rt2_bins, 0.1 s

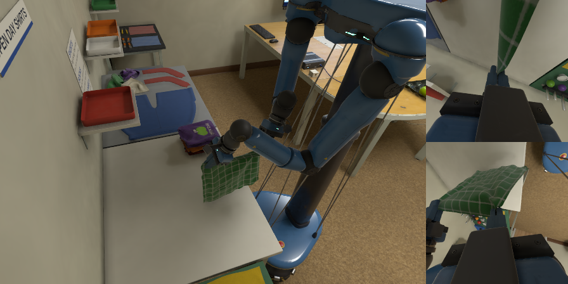R 310 44 300, 44 25 -86, -89 -1 -46, 2. L 550 60 301, 41 -25 -88, -1 96 -28, 6. Base. Camera 752 678 1023, -24 -69 -68, -95 31 3

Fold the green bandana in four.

0 128 128 128 128 128 128 255 128 128 128 128 128 128 255 128 128 128
